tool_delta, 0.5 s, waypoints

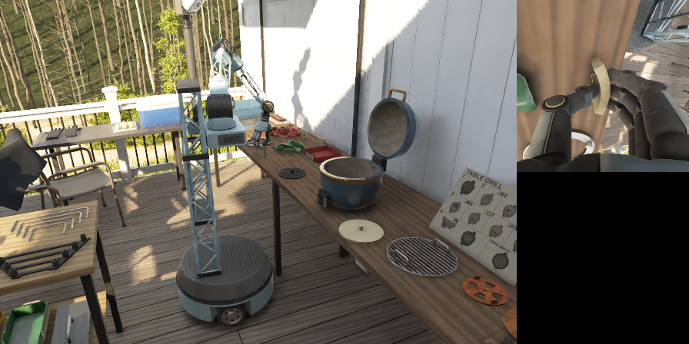R -24 822 2441, -20 97 -12, -86 -24 -45, 11, tips 0 -17 174, 30 14 176, 0 17 177, -30 14 176. Base. Camera 894, -2 38 92, 100 5 0

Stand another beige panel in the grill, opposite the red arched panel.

R500513448500500500489t500519491i500492497m500486495r500492497 B500500500
